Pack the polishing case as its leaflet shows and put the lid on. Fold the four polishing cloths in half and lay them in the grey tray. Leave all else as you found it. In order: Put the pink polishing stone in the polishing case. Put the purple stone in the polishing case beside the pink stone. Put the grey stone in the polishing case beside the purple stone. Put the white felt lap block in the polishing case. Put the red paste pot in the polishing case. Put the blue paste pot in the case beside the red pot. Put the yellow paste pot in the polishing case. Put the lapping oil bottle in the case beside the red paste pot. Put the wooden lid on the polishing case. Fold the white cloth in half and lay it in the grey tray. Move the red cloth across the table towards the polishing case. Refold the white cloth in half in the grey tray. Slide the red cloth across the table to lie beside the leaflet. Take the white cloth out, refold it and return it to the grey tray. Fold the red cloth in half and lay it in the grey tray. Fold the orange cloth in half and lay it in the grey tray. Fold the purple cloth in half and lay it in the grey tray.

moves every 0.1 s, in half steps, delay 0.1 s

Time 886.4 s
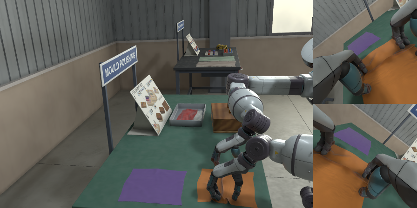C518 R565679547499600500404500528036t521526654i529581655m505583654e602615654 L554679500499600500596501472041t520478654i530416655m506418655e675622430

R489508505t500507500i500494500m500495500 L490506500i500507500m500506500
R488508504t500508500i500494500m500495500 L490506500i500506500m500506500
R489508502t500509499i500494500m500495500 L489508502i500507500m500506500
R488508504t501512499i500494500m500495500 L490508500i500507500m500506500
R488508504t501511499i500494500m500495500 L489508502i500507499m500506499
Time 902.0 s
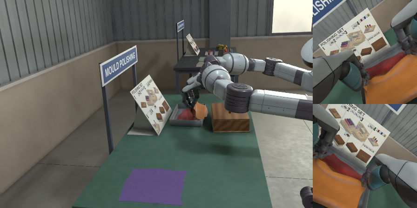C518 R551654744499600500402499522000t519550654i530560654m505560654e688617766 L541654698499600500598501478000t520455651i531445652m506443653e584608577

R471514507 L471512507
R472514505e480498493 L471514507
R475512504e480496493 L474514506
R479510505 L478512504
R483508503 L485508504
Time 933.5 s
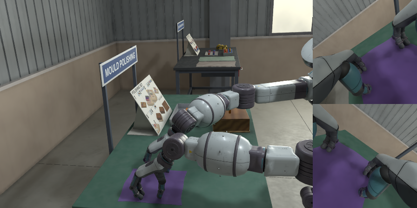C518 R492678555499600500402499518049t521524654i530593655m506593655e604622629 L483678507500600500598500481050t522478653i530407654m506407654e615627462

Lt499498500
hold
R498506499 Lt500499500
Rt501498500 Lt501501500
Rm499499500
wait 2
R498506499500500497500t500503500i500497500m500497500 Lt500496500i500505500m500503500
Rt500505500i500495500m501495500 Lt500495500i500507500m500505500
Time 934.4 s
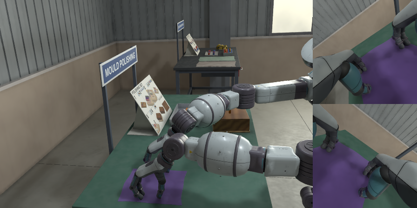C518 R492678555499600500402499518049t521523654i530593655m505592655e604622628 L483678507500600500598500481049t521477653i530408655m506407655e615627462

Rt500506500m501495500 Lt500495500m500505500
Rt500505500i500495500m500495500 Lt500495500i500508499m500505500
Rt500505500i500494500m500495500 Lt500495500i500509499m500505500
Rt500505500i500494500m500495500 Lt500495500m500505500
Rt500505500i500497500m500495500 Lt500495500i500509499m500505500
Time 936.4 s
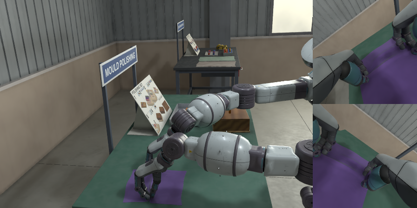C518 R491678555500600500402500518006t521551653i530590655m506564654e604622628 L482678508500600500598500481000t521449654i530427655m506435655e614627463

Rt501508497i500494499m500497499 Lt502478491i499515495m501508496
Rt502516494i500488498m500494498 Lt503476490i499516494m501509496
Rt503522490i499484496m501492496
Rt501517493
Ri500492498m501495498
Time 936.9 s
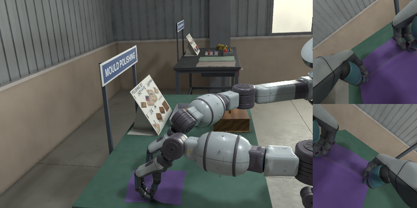C518 R491679555500600500402500518000t524565649i530581653m506561653e604623628 L482678508500600500598500481000t521447653i530430655m506437654e614627463

Rt500508496
hold
Rm500496498
hold
Ri499492498
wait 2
R498502499500500500500 L501506498
R500498500 L501504498500500500500
R500494500502500501500 L500500500
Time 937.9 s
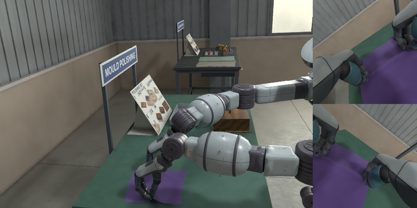C518 R491679555500600500402500518000t524567648i530581653m506558652e604623628 L483678508500600500598500481000t521447653i530430654m506437654e614627463

R500492500 L500498500500500503500
hold
L501498498
R500500500499500502500t498486506i500504502m499504503
Rt498488505i500501501m499502502 L500500500
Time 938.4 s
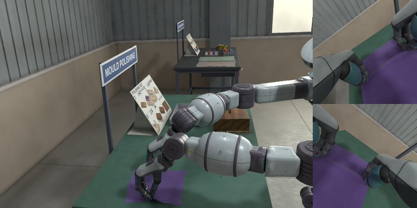C518 R491677555500600500402500518000t524567648i530581653m506558652e604622628 L483678507499600500598501481000t521447653i530430654m506438654e615627462

Rt498486504i500498501m500506502
Ri500496500m500505501
R500500500t498488501i500488500m500510501 Lt503478491i500515494m500506497
R500498500t498488501i500493500m500510501 L500496500t502491495i500505497m500497499
R500496500t499488500i500499500m500512500 L502494501t500513500i500489500m500481501
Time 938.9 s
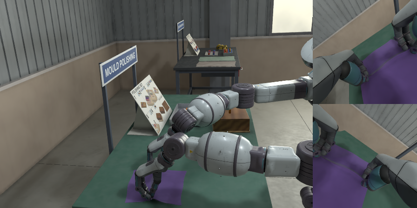C518 R491677555499600500402499518001t522550653i530575655m506567654e603622629 L483678507499600500598501481000t522447653i530430654m506438653e615627462

R500496500t500488500i500507500m500514501 L503492500t500527501i499480500m500474502
R500496500t500488500i500510500m500515500 L501494498t500529502i500480501m500481501
R500496500t500488500i500511500m500512500 L501494498t500518500m500487500
R501496498t500489500i500511500m500510500 L502494501
R503496500t500492500 L503494500
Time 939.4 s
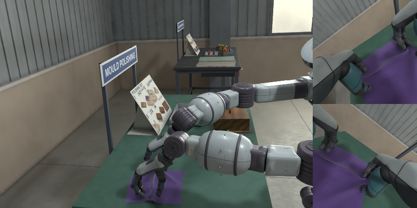C518 R491676555499600500402499518035t521531653i530585655m506587654e603621629 L483676507499600500598501481045t522475653i530409655m506411654e615626462

R503494500 L503494500
L503494500
R500496500 L503494500
R500496500 L506496499
L506498499
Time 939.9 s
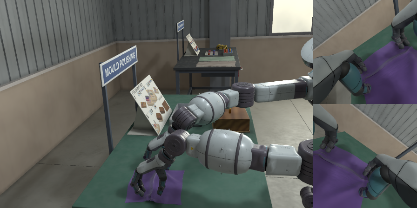C518 R492675555499600500402499518046t521525653i530591655m506591654e603621630 L484675507499600500598501481047t522476653i530408655m506409654e616626461

R501498498 L507500500
R503500500 L506502499
hold
hold
hold
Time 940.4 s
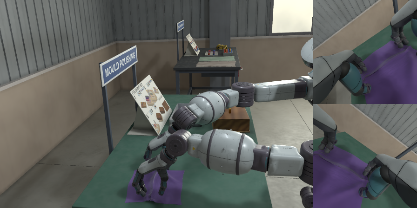C518 R492675555499600500402499518046t521525653i530591655m506591654e603621630 L485675507499600500598501481047t522476653i530408655m506409654e617626460

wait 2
R498506499 L502504501
R497510498 L503510500
R497514498 L501514498
R497514498 L501514498
R497510500500502500500 L500508500
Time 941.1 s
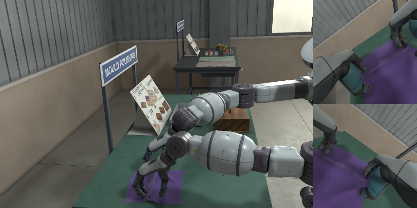C518 R492677554499600500402499518046t521525653i530591655m506591654e604622629 L485677507499600500598501481047t522476653i530408655m506409654e617626460

R497504500
hold
hold
hold
L500502500
R500504500 L500504500
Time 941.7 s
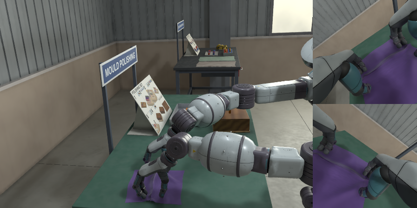C518 R491677554499600500402499519046t521525653i530591655m506591654e604622628 L485677507499600500598501481047t522476653i530408655m506409654e617627460

R500506500 L500506500
R500506500 L500508500
R500504500 L500508500
R500506500 L500508500
hold
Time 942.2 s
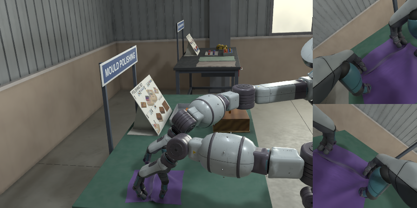C518 R491678554499600500402499519046t521525653i530591655m506591654e604623628 L485678507499600500598501481047t522475653i530408655m506409654e617627460

Lt500500501
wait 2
Rt501499500
hold
R498508499 L497510500500500500500
Lt500501500
Rt501499501i501500500
Rm500499500 L498508499
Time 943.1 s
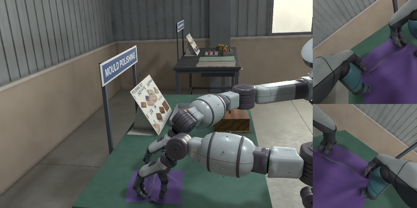C518 R491678554499600500402499519046t521525653i530591655m506592654e604623628 L485678507500600500598500481047t521475654i530408655m506408654e617627460

Rt501498501
hold
Ri499500500 Lt501500500
Rm500501500
L500508500500500500500
R498506499500500500500
L498510499
hold
R500508500 Lt502500499
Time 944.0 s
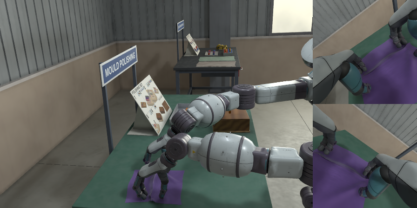C518 R491678554500600500402500519046t521525654i530591655m506591654e604623628 L485678507500600500598500481047t521475653i530408655m506408654e617627460

Rt501497500
hold
Rt500497500 L500508500500500497500t501500500
Rt500497500 Lt500499500i500501500m500501500
Lt499494500i500505500m500502500
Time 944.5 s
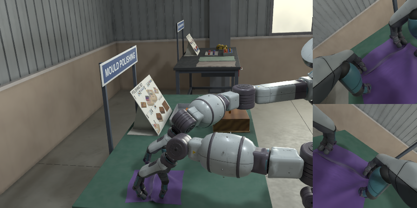C518 R491678554499600500402499519046t522525653i530591655m506591654e604623628 L485678507500600500598500481047t522475652i530409654m506408654e617627460

Lt500489499i500508499m500504499
Rt500502500i500497500m500497500 L501508498500500500500t500486498i500510498m500505499
Rt500504500i500495500m500495500 Lt501482496i500515497m500508498
Lt501484496i500514497m500507499
Rt500505500i500494500m500495500 L498506499500500500500t501488497i500510498m500507499
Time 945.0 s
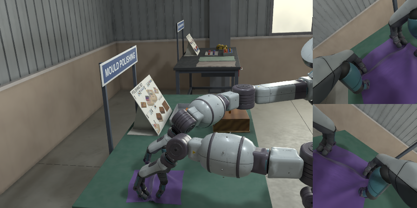C518 R491678554499600500402499519044t522525653i530590655m506589654e604623628 L485679507499600500598501481023t522460650i530418653m506414653e617628460

Rt500505500i500494500m500495500 Lt500492498i500507498m500507499
Rt500505500i500493500m500495500 Lt498516505i500491503m500497502
Rt500505500i500492499m500495500 Lt498514506i500493504m500498503
Rt500505500i500491499m500495500 Lt499508504i500496503m500501502
Rt500505500i500491499m500495500 Lt499500502i500501501
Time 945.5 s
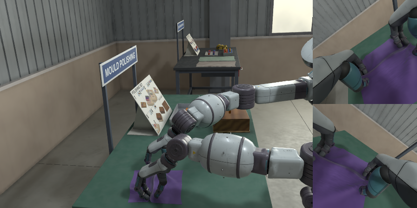C518 R491678554499600500402499519033t522530653i530586656m506581654e604623628 L485679507499600500598501481017t522458651i530423653m506419654e617628460

R498508499t500505500i500494500m500495500 Lt500497501i500504500m500505500
R497508500501500498500t500505500i500495500m500495500 Li500504500m500505500
Rt500506500i500495500m500495500 Lt500496500i500504500m500505500
R496508499t500507500i500494500m500495500 Lt499495500i500504500m500505500
Rt500503499i500494500m500495500 Lt499495500i500504500m500505500
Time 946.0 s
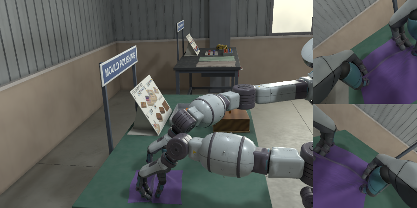C518 R492678554500600500402500519019t521534654i530575655m506573655e604623627 L486678507499600500598501481010t522457654i530426654m506426654e617627460

Ri500494500m500495500 Lt499494499i500505500m500505500
Ri500494500m500495500 Lt500492499i500505500m500505500
Ri500493500m500495500 Li500505500m500505500
Ri500493499m500495500 Lt500491499i500505500m500505500
Rt500501500m500497500 Lt500489499i500505500m500505500
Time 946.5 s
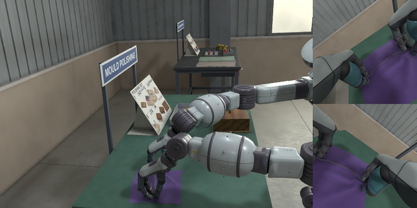C518 R491678554500600500402500519008t521537653i530567656m506566655e604623627 L486678507500600500598500481001t522455655i530433655m506433655e617627460

Rt500505499i500496498m500498499 Lt500491497i500504499m500501499
Rt501513497i500493497m500496497 Lt501481494i499510496m500504498
Rt502520494i499489495m500494496 Lt502471490i499516494m500507497
Rt502522493i499487495m501493497 Lt503467488i499518493m501508497
hold
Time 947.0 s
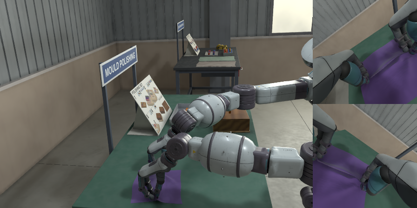C518 R492678554500600500402500519000t521542652i530560654m506561653e604623627 L486678507500600500598500481000t522453655i530436655m506439653e617627460

Rt503521493i500486494
Rt503522493i499485494m500495498 Lm500506497
hold
Rm500494498
Rt505522493
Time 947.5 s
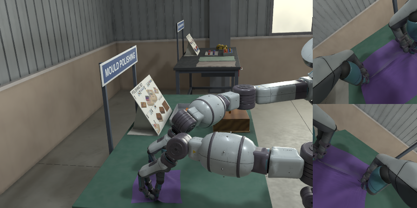C518 R492678554500600500402500519000t519544652i527560654m506559653e604623627 L486678507500600500598500481000t522453655i530436655m506440654e617627460

hold
Rm500494497
hold
Rm501493497
Rt505523492
hold
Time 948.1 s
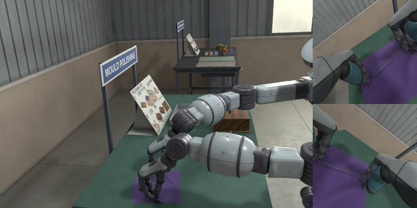C518 R492678554500600500402500519000t518544652i526560654m505559653e604623627 L486678507500600500598500481000t522453655i530436655m506440653e617627460

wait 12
R497504500 L497510500
R497502500 L497508500
R497498500 L496504499
R497494500 L497500500
R498490499 L498494499
R500488500 L500488500
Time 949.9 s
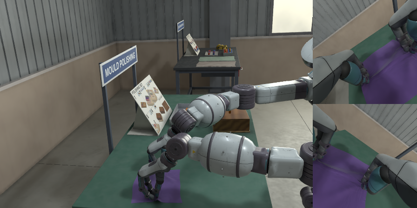C518 R491678554500600500402500519000t519544653i526560654m506559654e604623627 L485678507500600500598500481000t522452655i530436655m506440654e617627460

R503484500 L500482500
R503482500 L500480500i498519492
R501480498499500502500 L500480500
R500480500 L500480500
R500478500 L500480500
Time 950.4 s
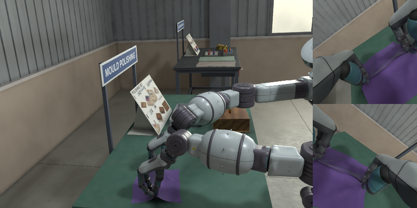C518 R492674554499600500402499519000t519544653i526560654m506559654e604621628 L485674507499600500598501481000t521452655i526435655m506440653e617626460

R502478501 L500478500
R503480500 L500480500
R502482501 L500480500
R501484498 L499482502
R500484500 L498484499
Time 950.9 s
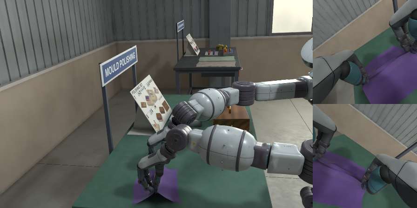C518 R492669554499600500402499519000t519544653i526560654m506559654e604618629 L485669507499600500598501481000t521452655i525435655m506440653e617625460

R501488498 L500488500
R500490500 L500490500
R500494500 L500492500
R500494500 L500494500
hold
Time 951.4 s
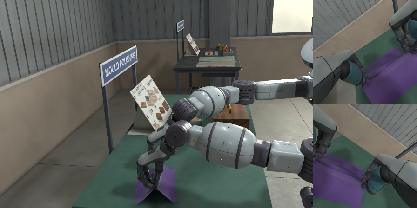C518 R492666554499600500402499519000t519544653i526560654m506559654e604617629 L485666507499600500598501481000t521452655i525435655m506440653e617624460

L500500500
hold
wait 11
R500502500
R500504500 L500502500
R500508500 L500504500
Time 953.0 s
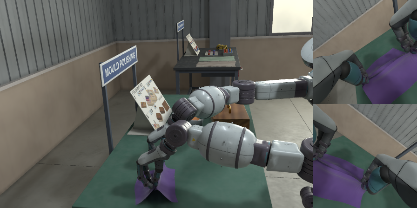C518 R492665554499600500402499519000t519544653i526560654m506559654e604617629 L485665507499600500598501481000t521452655i525435655m506440653e617624460

R500512500 L500506500
R500516500 L500508500
R500518500 L500510500
R498520499e500502497 L500510500
R498522499 L500512500e501496498
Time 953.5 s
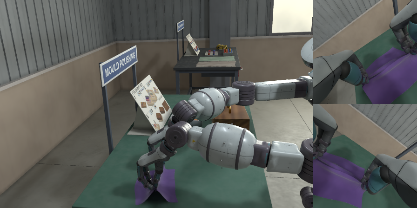C518 R492668554499600500402499519000t519544653i526560654m506559654e604619629 L485667507499600500598501481000t521452655i525435655m506440653e617625460

R500522500 L500512500
R501524498 L500510500
R500522500 L500512500
R500518500 L500512500
R500516500 L500510500
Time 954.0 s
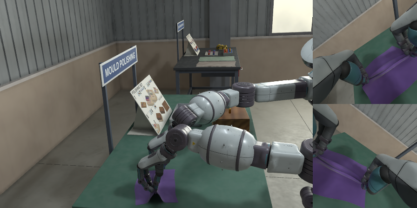C518 R492674553499600500402499519000t519544653i526560654m506559654e604621628 L485670507499600500598501481000t521452655i525435655m506440653e617625460

R500514500 L500506500
R500510500 L500504500
R500506500
R500504500 L500502500
hold
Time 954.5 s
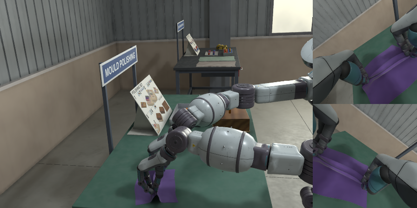C518 R492677554499600500402499519000t519544653i526560654m506559654e604622629 L485672507499600500598501481000t521452655i525435655m506440653e617625460

hold
hold
R500498500502500501500t505522492m500494496
R500496500t504513496i503494498m500503499
R500494500500500503500t503495499i503514501m500514500
R500492500500500503500t502483501i502526502m500528502
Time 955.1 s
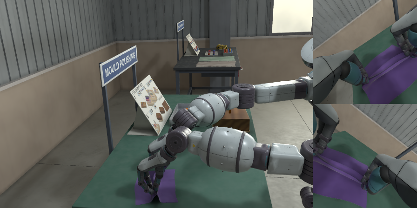C518 R492677554499600500402499519000t519544653i527560654m506560653e604622629 L485672507499600500598501481000t521452655i525435655m506440653e617625460

R502490501501500506500t502479501i501529500m500522501
R503488500t500485501m500517500
R502490501500500503500t500495500i501507499
R500490500500500503500m500504500
R500492500501500506500
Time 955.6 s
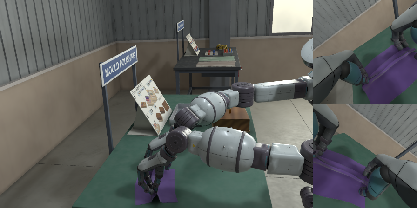C518 R492674554495600501402495519044t521525653i530590654m506589654e603621631 L485672507499600500598501481000t521452655i525435655m506440653e617625460

R500492500
R502492501500500503500
R503492500500500503500
R502494501501500506500
R500496500
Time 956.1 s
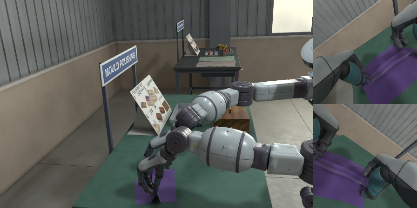C518 R492672554492600501402492519044t521526653i530590654m506590654e603620633 L485672507499600500598501481000t521452655i525435655m506440653e617625460

R500496500500500503500
R503496500500500503500
R503496500501500506500
R502498501501500506500
hold
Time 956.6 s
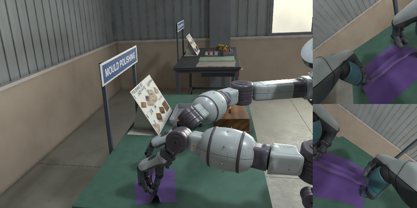C518 R492671554488599502403488519044t521526653i530590654m506590654e603619635 L485672507499600500598501481000t521452655i525435655m506440653e617625460

R500500503500500503500
R502498501502500504500
R502498501501500506500
hold
R502500501500500503500
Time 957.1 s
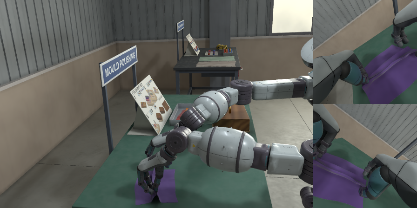C518 R493671554484599503403484519044t521526653i530590654m506590654e602619637 L485672507499600500598501481000t521452655i525435655m506440653e617625460

R503500500502500504500
R503500500501500506500
R503498500
R502498501500500503500
R502498501502500504500
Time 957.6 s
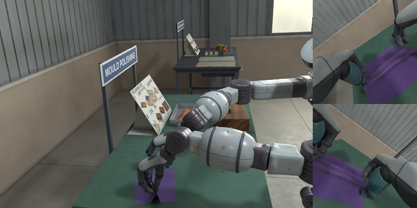C518 R493671554481598503404481519044t521526653i530590654m506590654e602619638 L485672507499600500598501481000t521452655i525435655m506440653e617625460

R502500501501500506500
hold
hold
hold
hold
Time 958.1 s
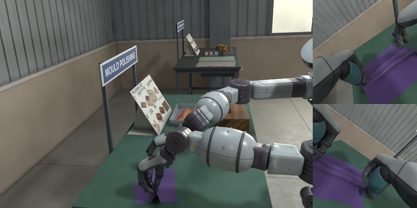C518 R493670554478598504404478519044t521526653i530590654m506590654e602619640 L485672507499600500598501481000t521452655i525435655m506440653e617625460

hold
R500504500
R500508500
R500514500
R502518501
R502520501
R500520503
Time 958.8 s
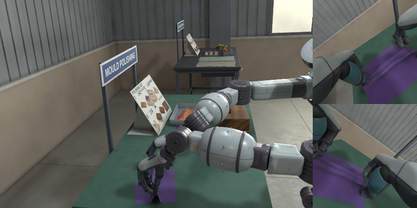C518 R493673554478598504404478519044t521526653i530590654m506590654e602620640 L485672507499600500598501481000t521452655i525435655m506440653e617625460

R500516500
R500514500
hold
hold
hold
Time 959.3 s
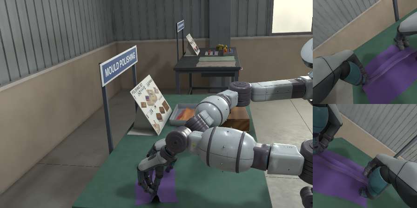C518 R493676555478598504404478519044t521526653i530590654m506590654e602623640 L485672507499600500598501481000t521452655i525435655m506440653e617625460

hold
R500502500
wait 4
R500504500
hold
Rt500499501
hold
hold
Rt500498500
R500504500
R503504500
R507502497t500497500
R511502495
R513502492
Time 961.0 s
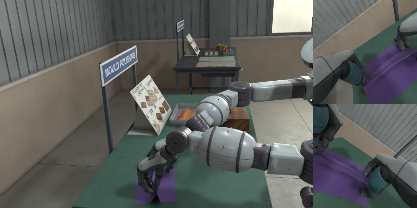C518 R494677555479598504404478519042t521527653i530590654m506590654e602623640 L485672507499600500598501481000t521452655i525435655m506440653e617625460

R515502493
R516502491t500496501
R519502491
R519502491
R519504491502500501500
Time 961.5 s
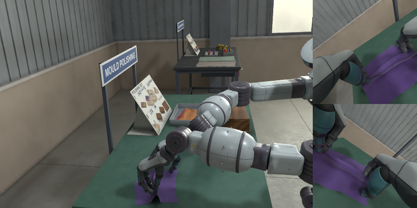C518 R498676553478598504404478519043t521527653i530590654m506590654e602623641 L485672507499600500598501481000t521452655i525435655m506440653e617625460

R517504490
R517502490
R517502490t501495500
R517502490
R517504490t501495500
